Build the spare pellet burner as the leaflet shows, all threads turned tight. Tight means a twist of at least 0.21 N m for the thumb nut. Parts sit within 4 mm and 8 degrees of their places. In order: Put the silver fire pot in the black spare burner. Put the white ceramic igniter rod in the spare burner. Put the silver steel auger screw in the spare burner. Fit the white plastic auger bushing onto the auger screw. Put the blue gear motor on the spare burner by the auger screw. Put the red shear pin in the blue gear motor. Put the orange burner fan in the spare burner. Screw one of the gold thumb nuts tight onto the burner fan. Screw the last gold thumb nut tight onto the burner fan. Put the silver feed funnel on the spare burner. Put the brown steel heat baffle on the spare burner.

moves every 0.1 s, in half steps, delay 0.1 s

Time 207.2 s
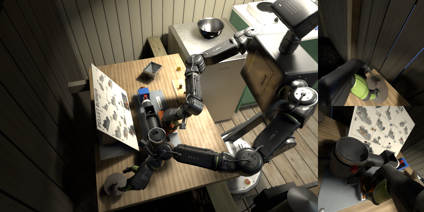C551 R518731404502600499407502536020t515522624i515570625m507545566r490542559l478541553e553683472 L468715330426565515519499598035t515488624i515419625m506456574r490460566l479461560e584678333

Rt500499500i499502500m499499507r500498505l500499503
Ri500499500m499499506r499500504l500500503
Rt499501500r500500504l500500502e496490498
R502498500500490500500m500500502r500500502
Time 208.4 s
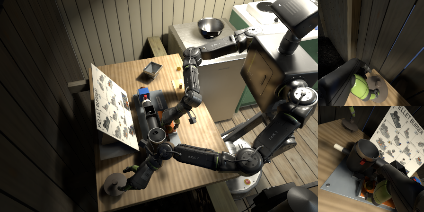C551 R518731403502600500401502489021t515521624i515572625m506543574r490540566l479539560e550679483 L468715330426565515519500598035t515488624i515419625m506456574r490460566l479461560e584679333

hold
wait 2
R500498498500496500500t500504500i500496500
R500498496500494500500
R500498496500496500500i500496500
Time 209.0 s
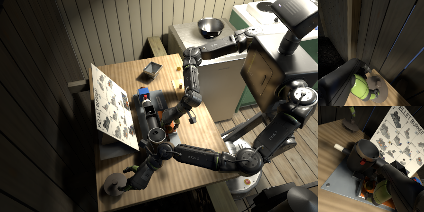C551 R518731403502600500401502487017t515524624i515570625m506543574r490540566l479539560e550679483 L468715330426565515519500598035t515488624i515419625m506456574r490460566l479461560e584679333

R502498500500498500500t500503500i500496500
Rt500499500i500496500
Rt500498500i500496500
Ri500495500
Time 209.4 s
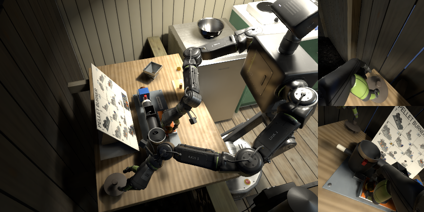C551 R518731402502600500401502486015t515525624i515566625m506543574r490540566l479539560e550679483 L468715330426565515519500598035t515488624i515419625m506456574r490460566l479461560e584679333

Ri500495500
R502496502t501507499i501494498
R502496502500502500500t502521495i503481493m500500498r500500497l500500498
R504498502500516500500t504533488i506470485m500500497
R504496502500530500500t504535486i506467483m500500497r500500497l501500497
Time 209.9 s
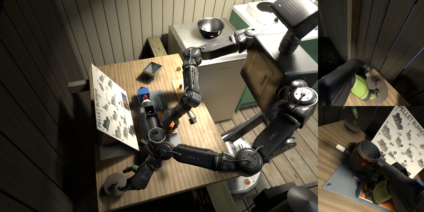C551 R518731402502600500400502491011t515527624i515563625m506543572r490540564l479539558e550679482 L468715330426565515519500598035t515488624i515419625m506456574r490460566l479461560e584679333

R502496504500534500500t505535486i507466483m500500497r500500497l501501497
R501496506500532500500m500500497r500500497
R503496506500520500500t508535485m500500497r500500497l500500498
Rm500500497r500500497l500500498
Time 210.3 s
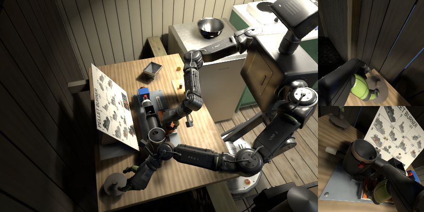C551 R518731402502600500401502511011t511527624i516562625m506543569r490540561l479540555e551681477 L468715329426565515519499598035t515488624i515419625m506456574r490460566l479461560e584679333

hold
Rt511535485i506467483m500500497r500501497l500501498
R501496506502502500500
R501496506502508500500m500500497l500501498
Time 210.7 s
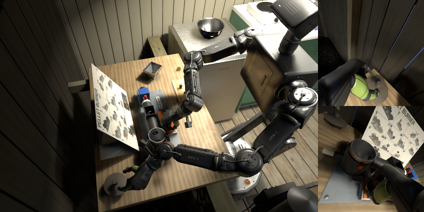C551 R518731402502600500401502512010t511527623i516562625m506544565r490541558l479540553e551681477 L468715330426565515519500598035t515488624i515419625m506456574r490460566l479461560e584678333

R503496508500514500500
R503498508500516500500t512535485m500501498r499501499l500501499e501496486
R503498508500516500500
R503496508500512500500
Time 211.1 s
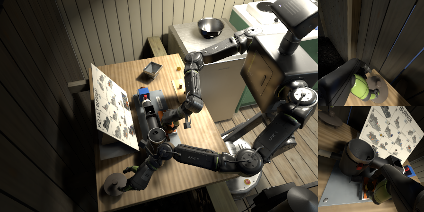C551 R518731402502600499402502521010t515528624i517562625m506544563r490542557l478541551e551680475 L467715329426565515519499598035t515488624i515419625m506456574r490460566l479461560e584678333

Rm500501500r500502499
R503498510502502500500
hold
R504496504500500500500
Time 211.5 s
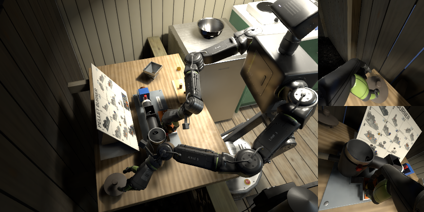C551 R518731402502600499403502523010t516529623i517562625m506545563r490543556l478542551e552680474 L468715330426565515519500598035t515488624i515419625m506456574r490460566l479461560e584678333

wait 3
Rt505529489i504471487
R503496508t502512497i501487496
R503496512502502500500t500499500i500501500
R503498514t500497500i500502500
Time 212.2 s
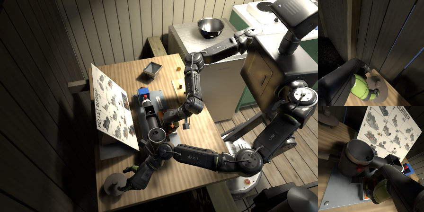C551 R518731402501600499403502523011t516528624i517563625m506545563r490543556l478542551e552680474 L468715330426565515519500598035t515488624i515419625m506456574r490460566l479461560e584678333

Rt500496500i500504500
Rt499491500i500510500m500499504r500498503l501498502
Rt499490500i499512500m500500506r500499503l501497503
R500498500t499494500i499507500m500500506r500498507l500498505
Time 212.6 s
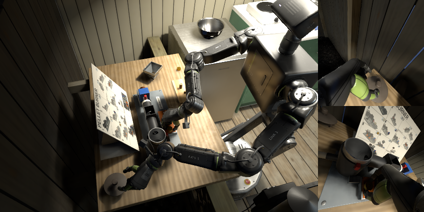C551 R518731404501600500403502524021t516521624i517571626m506545565r490542557l479540552e552681475 L468715330426565515519500598035t515488624i515419625m506456574r490460566l479461560e584678333

Ri499502500m500500506r500500504
Rt499501501i499499500m500499505r500500502l500500503
Rm500499504r500500502
Rl501500502
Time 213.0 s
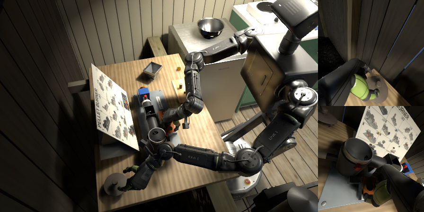C551 R518731403502600500403502524027t515517625i515575625m506544573r490541562l478539557e552681475 L468715330426565515519500598035t515488624i515419625m506456574r490460566l479461560e584678333

R502496504t500501500r500500502
R502492502r500500502l501500502
R504488502
R504474502l500500501
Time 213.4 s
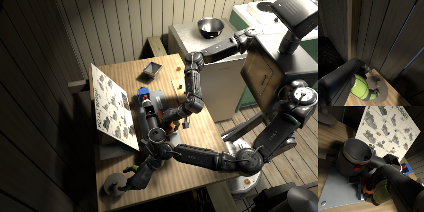C551 R518730403502600500403502524026t515518625i515575625m506544574r490541565l479539559e551680475 L468715330426565515519500598035t515488624i515419625m506456574r490460566l479461560e584678333

R504460504r500499501
R505450515
R503448528
R499454554
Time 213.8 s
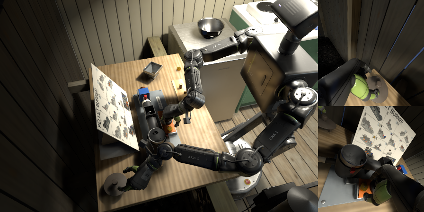C551 R518721406501600499403501524026t515518625i515575625m506544574r490540566l479539559e550676477 L468715330426565515519500598035t515488624i515419625m506456574r490460566l479461560e584678333

R496470580e489488573
R494484600e493492592
R493492610500502500500e500496600
R493498612e510502603
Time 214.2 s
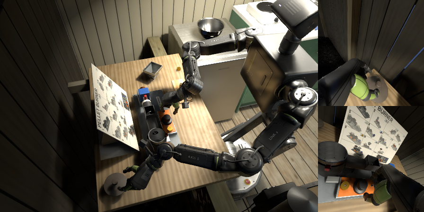C551 R516717425501600499403501525026t515518625i515575625m506544574r490540566l479539559e548675496 L468715330426565515519500598035t515488624i515419625m506456574r490460566l479461560e584679333

R493500612e516498602
R495498612
R499498612
R505498611500502500500
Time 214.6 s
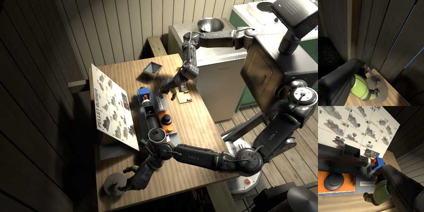C551 R514717449501600499403501525026t515518625i515575625m506544574r490540566l479539559e553674519 L468715330426565515519500598035t515488624i515419625m506456574r490460566l479461560e584679333

R513500610
R522498609e555484596
R530498609e563478593
R534498608
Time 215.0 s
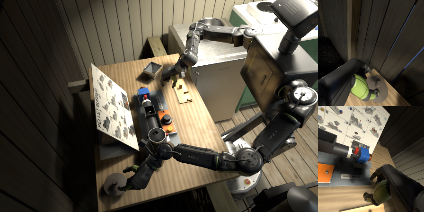C551 R519717476501600499403501526026t515518625i515575625m506544574r490540566l479539559e565672541 L468715330426565515519500598035t515488624i515419625m506456574r490460566l479461560e584678333

R534498608
R532498608500502498500
R532498606
R532500606
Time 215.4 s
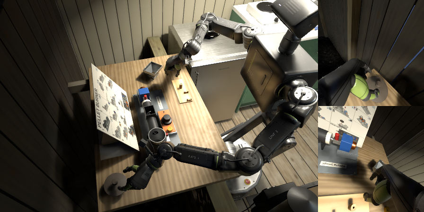C551 R524717496502600499404502526026t515518625i515575625m506544574r490540566l479539559e584667559 L468715330426565515519500598035t515488624i515419625m506456574r490460566l479461560e584678333

R534502606
R536506604502502500500
R536512600
R535520592
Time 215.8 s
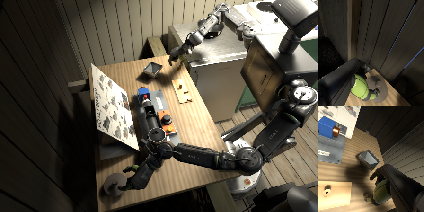C551 R531719519502600500404502527026t515518625i515575625m506544574r490540566l479539559e606658569 L468715330426565515519500598035t515488624i515419625m506456574r490460566l479461560e584679333

R532522580
R525518557
R517510534
R508504517
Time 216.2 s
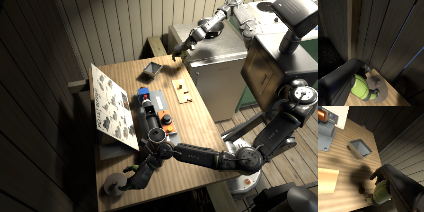C551 R536723532502600500404502527026t515518625i515575625m506544574r490540566l479539560e618651571 L468715330426565515519500598035t515488624i515419625m506456574r490460566l479461560e584679333

hold
hold
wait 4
R502498496
R503498494
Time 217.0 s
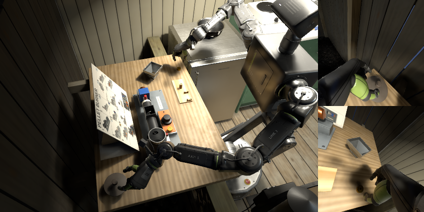C551 R536723533502600500404502527026t515518625i515575625m506544574r490540566l479539560e619651571 L468715330426565515519500598035t515488624i515419625m506456574r490460566l479461560e584679333

R503498494
hold
hold
R502508498
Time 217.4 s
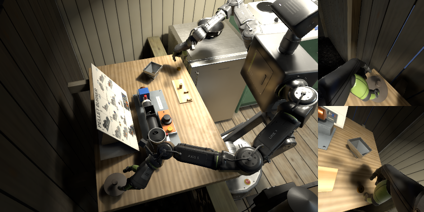C551 R536723532502600500404502527026t515518625i515575625m506544574r490540566l479539560e618651571 L468715330426565515519500598035t515488624i515419625m506456574r490460566l479461560e584679333

R502522498
R502542498
R502554498498500502500
R502554496
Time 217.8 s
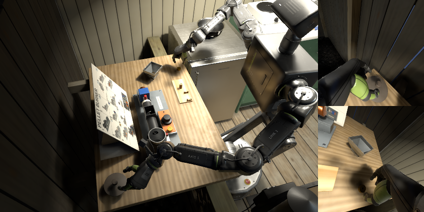C551 R536730532502600500404502527026t515518625i515575625m506544574r490540566l479539560e616653570 L468715330426565515519500598035t515488624i515419625m506456574r490460566l479461560e584679333

R502544498
R502528498
R502516500
R502506498
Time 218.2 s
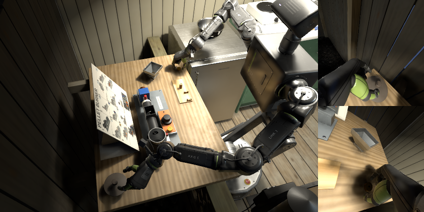C551 R536739532501600499404501527026t515518625i515575625m506544574r490540566l479539560e613655570 L468715330426565515519500598035t515488624i515419625m506456574r490460566l479461560e584679333

hold
hold
hold
Rt500505500i500495500
hold
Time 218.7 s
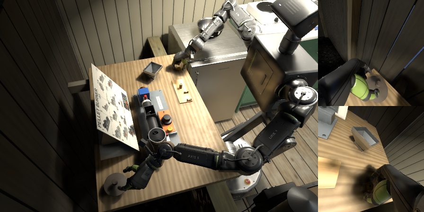C551 R536739532501600499404501527023t515521625i515573626m506544574r490540566l479539560e613656570 L468715330426565515519500598035t515488624i515419625m506456574r490460566l479461560e584679333

Rt500505500i500495500
Rt500505500i500494500
Rt500505500
Rt500505500i500494500
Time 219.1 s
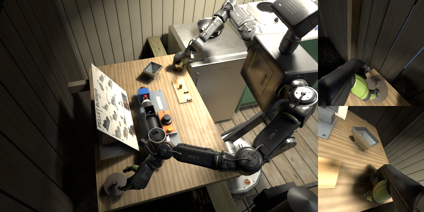C551 R536739532501600499404501527015t515526625i515568626m506544574r490540566l479539560e613656570 L468715330426565515519500598035t515488624i515419625m506456574r490460566l479461560e584679333

Rt500505500i500494500
Rt500503499i500496499
Rt500509497i501491497m500500499r500500498l500500499
Rt501516495i502485495m500500497r500500497l501500497
